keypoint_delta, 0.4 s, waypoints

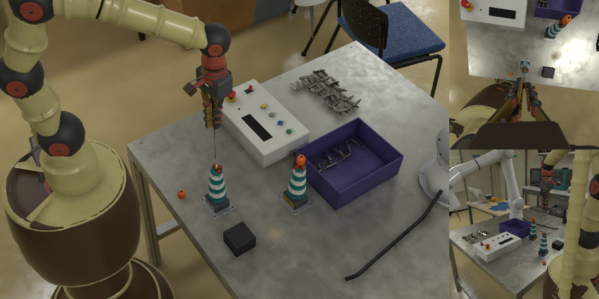R -35 1113 1103, -1 100 0, 68 1 -73, 6. Base. Camera 1498, 0 74 67, 100 1 0

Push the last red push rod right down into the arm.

R510501510505501496498500504 B500501500
